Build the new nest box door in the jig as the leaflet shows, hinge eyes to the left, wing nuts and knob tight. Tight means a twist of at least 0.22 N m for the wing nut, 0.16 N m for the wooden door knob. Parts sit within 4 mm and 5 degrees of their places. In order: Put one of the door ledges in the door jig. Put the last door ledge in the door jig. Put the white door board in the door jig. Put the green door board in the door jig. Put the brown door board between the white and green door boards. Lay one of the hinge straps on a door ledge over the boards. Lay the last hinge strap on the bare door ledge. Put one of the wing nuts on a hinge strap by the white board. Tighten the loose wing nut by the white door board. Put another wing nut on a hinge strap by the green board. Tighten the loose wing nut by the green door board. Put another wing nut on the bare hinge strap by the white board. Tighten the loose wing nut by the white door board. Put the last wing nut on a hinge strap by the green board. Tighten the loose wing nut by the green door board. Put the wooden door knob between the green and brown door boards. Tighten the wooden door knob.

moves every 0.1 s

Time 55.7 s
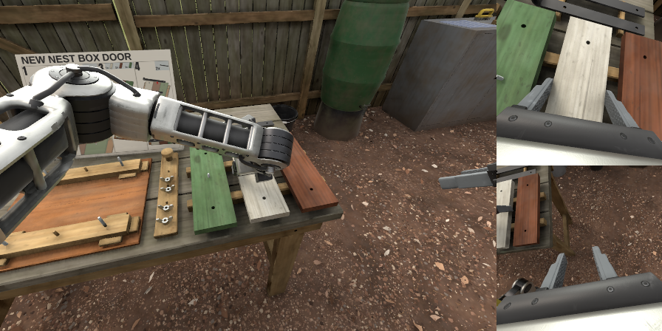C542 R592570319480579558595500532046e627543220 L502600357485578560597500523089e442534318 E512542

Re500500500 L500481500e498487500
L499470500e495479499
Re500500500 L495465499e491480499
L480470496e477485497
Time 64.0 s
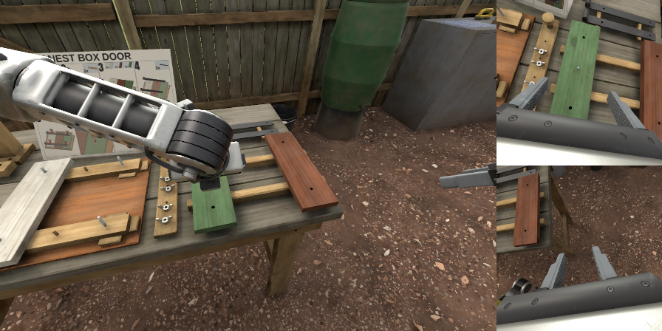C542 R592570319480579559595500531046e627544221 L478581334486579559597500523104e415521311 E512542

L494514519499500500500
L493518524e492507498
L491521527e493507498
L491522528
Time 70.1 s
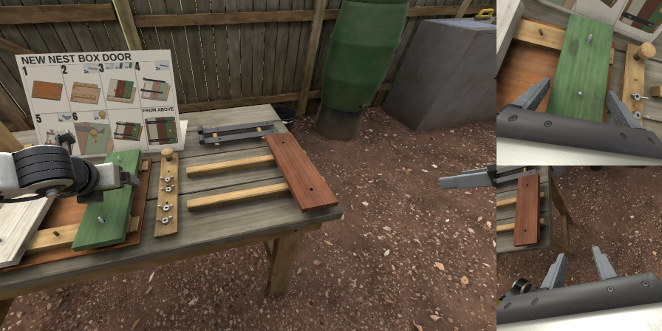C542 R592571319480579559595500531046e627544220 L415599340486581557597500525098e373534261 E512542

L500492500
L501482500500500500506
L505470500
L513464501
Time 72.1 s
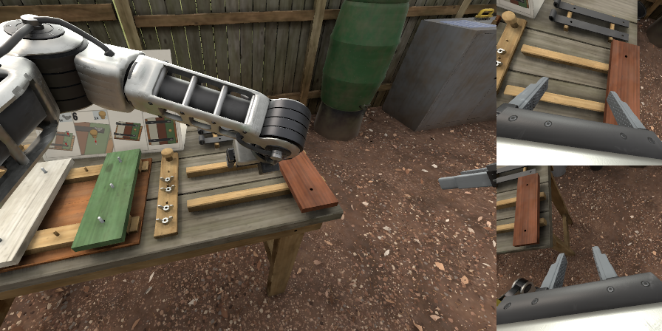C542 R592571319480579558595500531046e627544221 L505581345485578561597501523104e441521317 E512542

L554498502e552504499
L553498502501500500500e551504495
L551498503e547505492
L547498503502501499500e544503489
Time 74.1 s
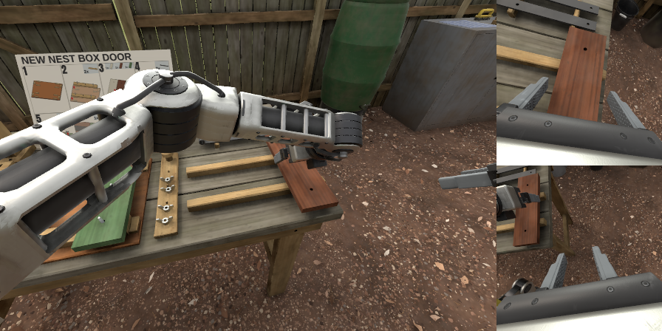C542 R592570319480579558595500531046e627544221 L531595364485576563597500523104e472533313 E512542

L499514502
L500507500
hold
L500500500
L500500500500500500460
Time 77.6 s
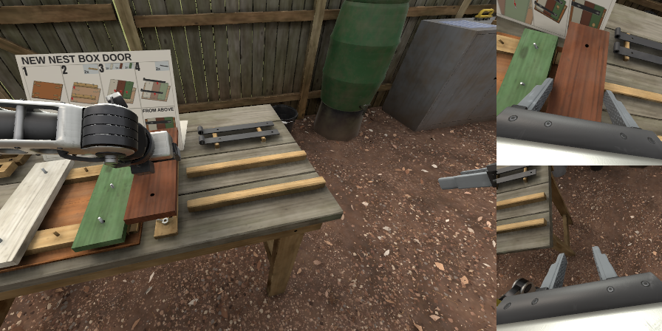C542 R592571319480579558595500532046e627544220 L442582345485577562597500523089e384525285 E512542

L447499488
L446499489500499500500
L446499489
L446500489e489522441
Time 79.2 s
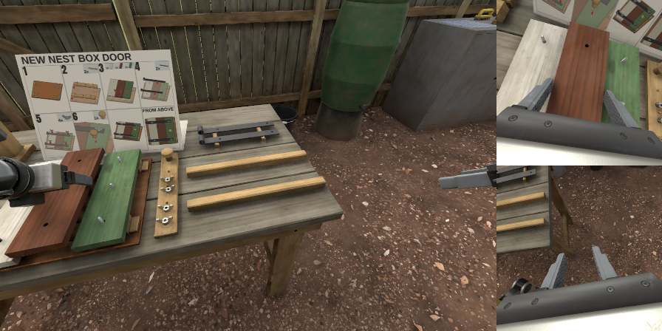C542 R592571319480579558595500531046e627544220 L393592334484577562597500525089e372542235 E512542

L500508501500501500500
L500509501
L500506500
L500503499
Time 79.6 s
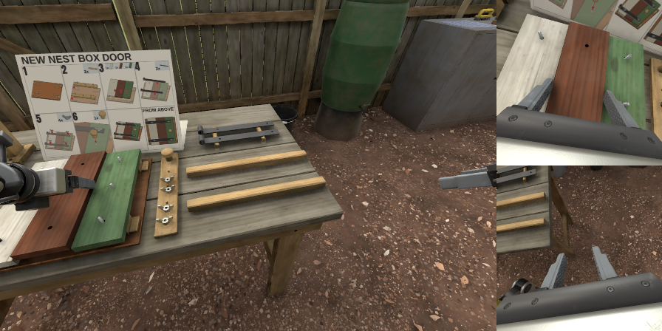C542 R592571319480579558595500531046e627544220 L393595335485577562597500524089e372542236 E512542

hold
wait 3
L500500500
L499501501501499501510
L499501501501499501509
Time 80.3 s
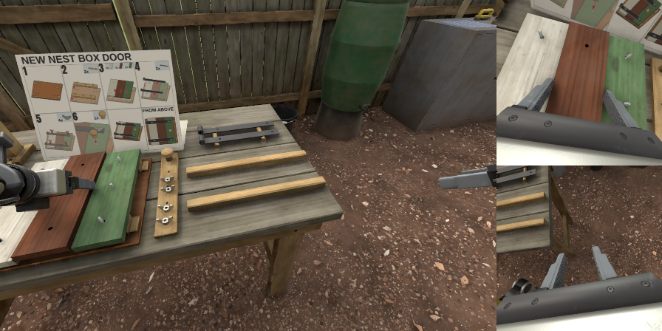C542 R592571319480579558595500531046e627544220 L392596335484576562597501524092e372542236 E512542

L500500500500500500500
hold
R499500500 L500499500
R491499502500498500500 L500492500
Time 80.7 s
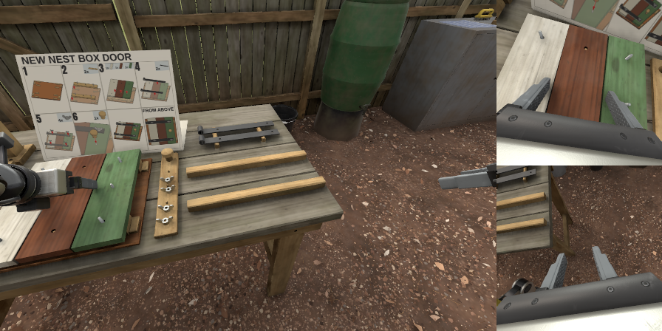C542 R592571319480579558595500531046e627544221 L392596335484576562597501524098e372542236 E512542

R481497504501495500500 L501482500
R469496506501491501500 L507470500499502500500
R458494509501487501500 L516463500499504500500
R450493511501485501500 L532468501498509500500e499498514
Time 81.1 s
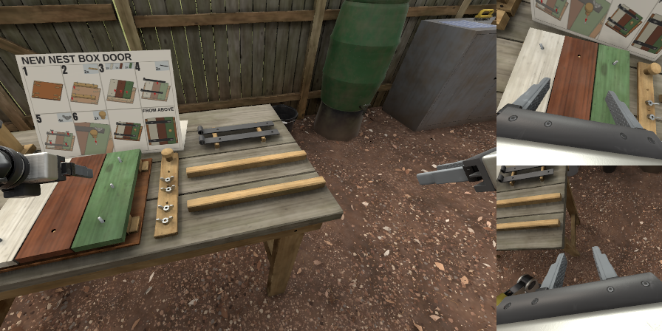C542 R580569321472578556590501543046e625550229 L396584335486577562598501522098e371541236 E512542

R447492511502485501500 L545477502497512500500e498497523
R446493510502485501500 L553484502497514501500
R447493510502485501500 L555487502497515500460
R450493510502485501500 L556489501496516500460
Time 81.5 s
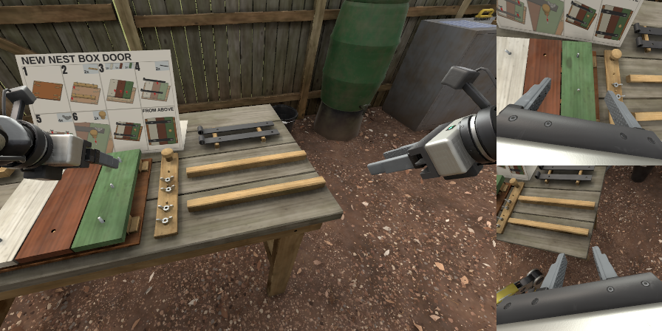C542 R557566326459576551578500562046e619557247 L417576336498579561600502502080e371538248 E512542

R455493509502486501500 L556489501496516500466
R465494506501490501500 L556488501496515500500
R478497504500494501500 L555488501496515500500
R489498502501497501500 L553488501497515500500
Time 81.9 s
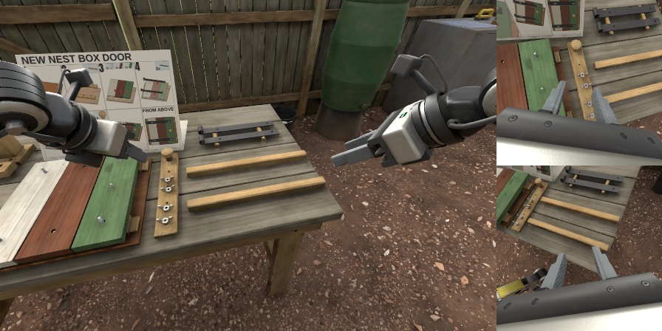C542 R542563329451575545568500574046e612559259 L441571336510583555598502479046e375530267 E512542

L549489501497513499500
L537492500498510499500e516484528
L524495500499507500500e511487517
L511497500
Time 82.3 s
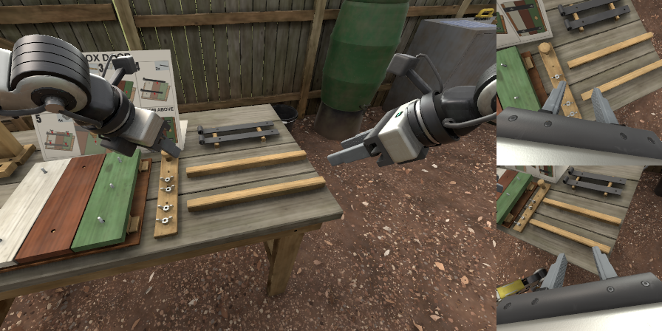C542 R541563329450574545567500574046e611559259 L457567336518585550593501464046e381523280 E512542

L504499500
hold
hold
B500500501
B501500505
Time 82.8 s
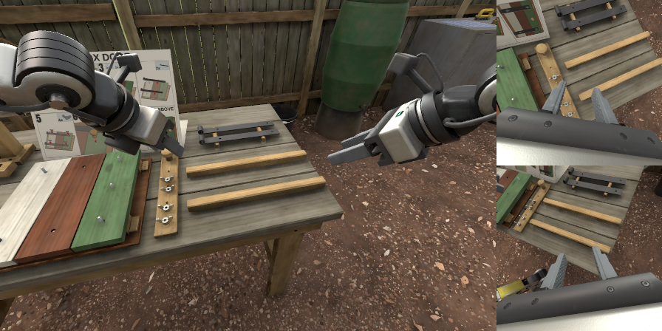C542 R541563329450574545567500574046e611559259 L458567336519585550593501463046e382522281 E512542

B503500514
B506500525
R499501501 B508500535
L499500500 B510500544
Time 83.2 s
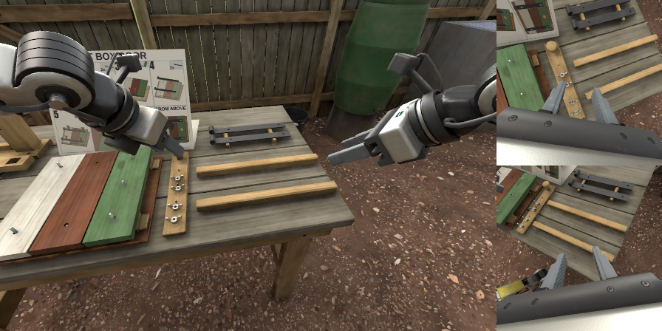C542 R541563329450574545567500574046e611559259 L458567336519585550593501463046e381522281 E512542

R499500500 L499500500 B511501552
B513501560
B515501566
B516501572
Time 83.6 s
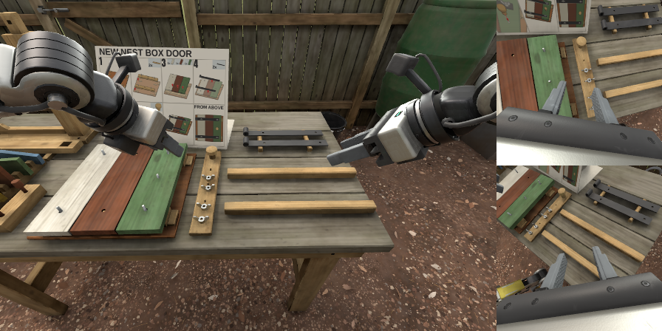C542 R540563329450574545567500574046e611559260 L458567336519585550593501463046e381522281 E512542

L499500500 B517501576
R499500500500499500500 B517501579
B517501580
B518502581
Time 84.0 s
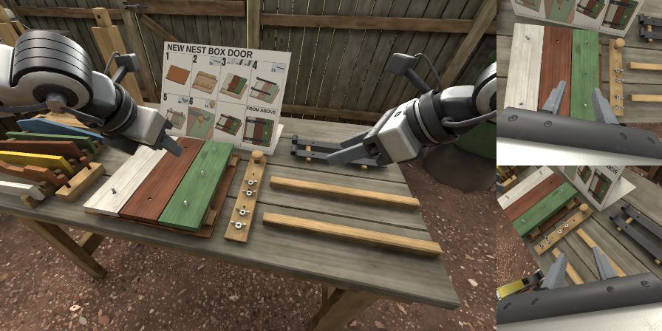C542 R540563329450574544566500575046e611559260 L458567336519585550593501463046e381522280 E512542

B518502580
L500501500 B517501578
B516501574
B515501569
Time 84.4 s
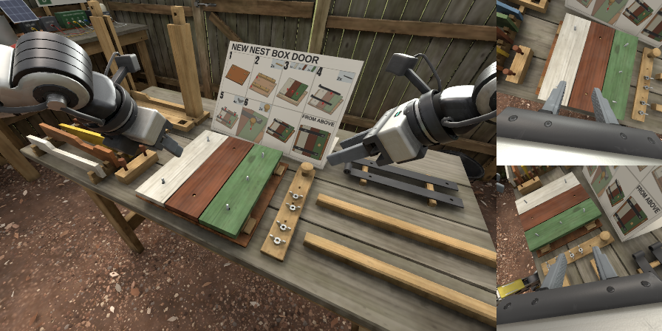C542 R540563329450574544566500575046e611559260 L458567336519585550593501463046e381522280 E512542

B514501562
B512500555
L501500500 B510500547
B508500539
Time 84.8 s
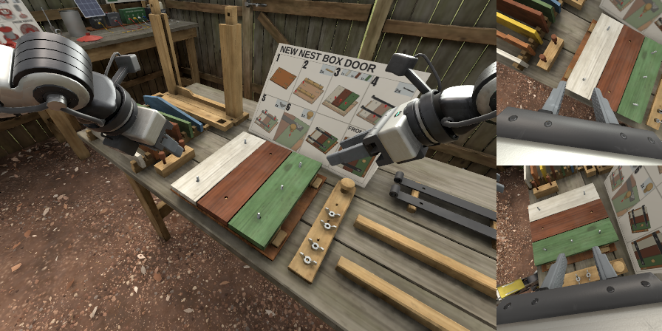C542 R540563329450574544566500575046e611559260 L458567336519585550593501463046e381522280 E512542

R501500500500501500500 B506501529
B504500519
L501499500 B502500509
R501500499
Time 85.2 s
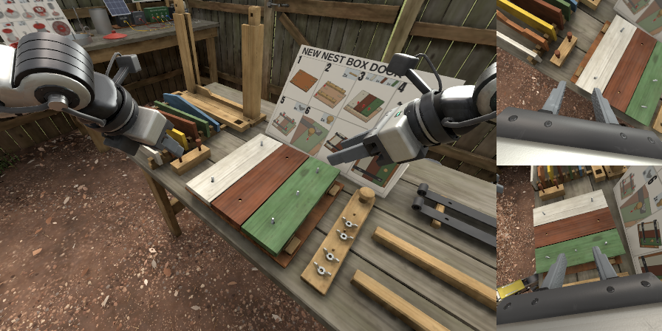C542 R540563329450574545567500574046e611559259 L458567336519585550593501463046e381522281 E512542

hold
hold
hold
R508503498
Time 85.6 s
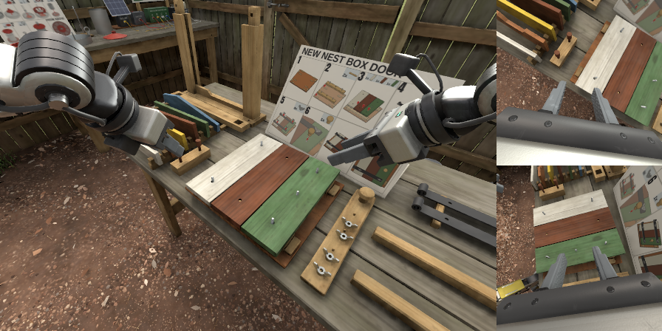C542 R541563329450574545567500574046e611559259 L458567336519585550593501463046e382522281 E512542

R518507495499500499500
R531512491
R541516488499499499500
R548518487498499498500
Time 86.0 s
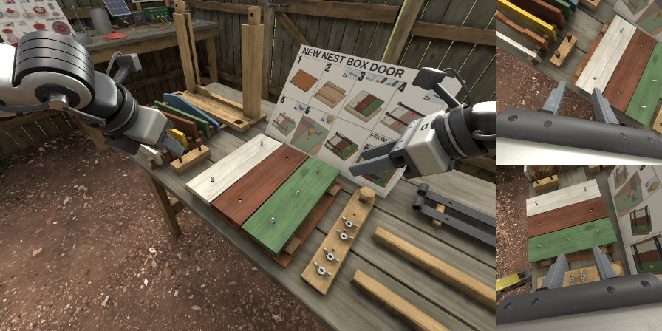C542 R553568325451575544567500575046e617559249 L458567336519585550593501463046e382522281 E512542

R550518486498499498500
R550519486498499498500
R550519486498499498500
R551518486
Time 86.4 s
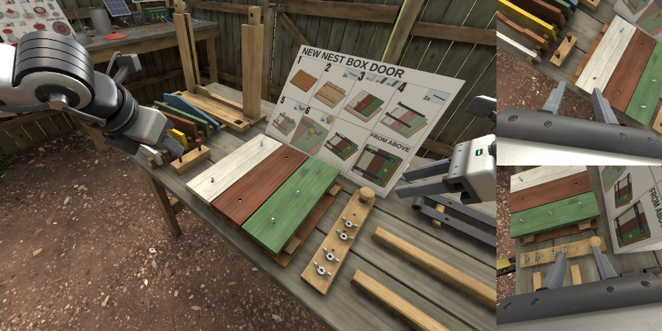C542 R574576319453578541565500576046e624554232 L458567336519585550593501463046e381522281 E512542

R552516487499500499500
R552514487499500498500
R552512488
R552511488
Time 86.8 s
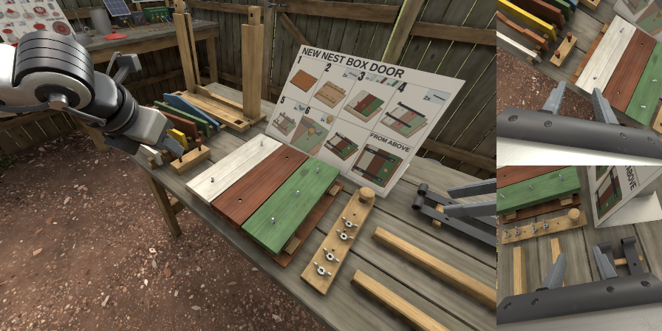C542 R597582314454579540565500576046e627547220 L458567336519585550593501463046e381522281 E512542

R553510488
R551509489
R546507490
R535506492
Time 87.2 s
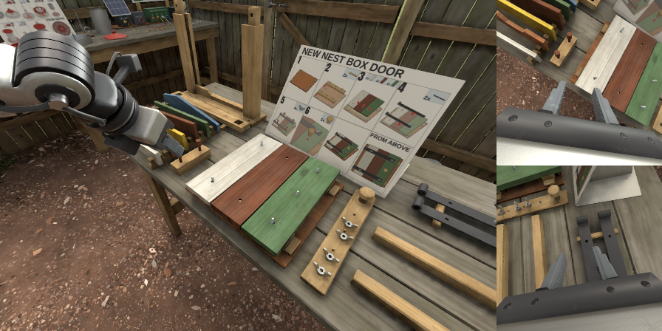C542 R618586309454579540565500576046e627545217 L458567336519585550593501463046e381522281 E512542

R523504495
R511502498
hold
hold
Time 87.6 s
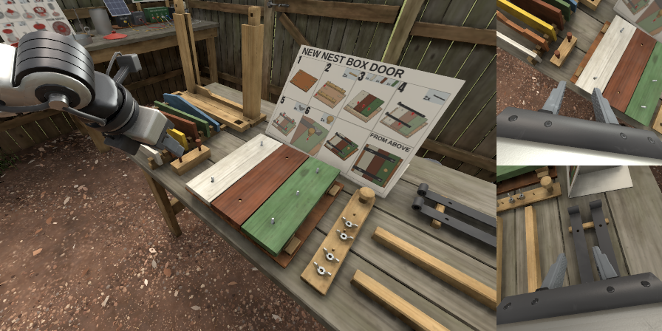C542 R625587308454579540565500576046e627545217 L458567336519585550593501463046e382522281 E512542

hold
R497505502
R495512505
R491520508499500500500
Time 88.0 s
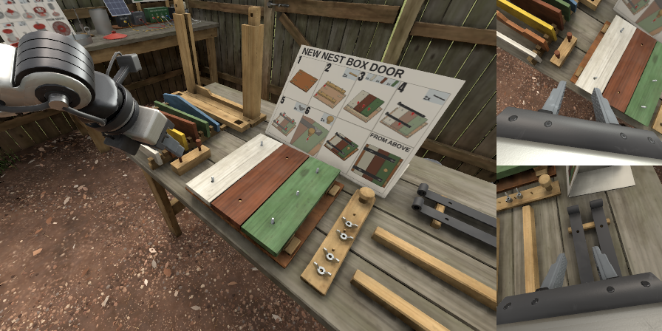C542 R623590309454579540565500576046e627546218 L458567336519585550593501463046e382522281 E512542

R489525509
R490526509
R492526506
R496520504
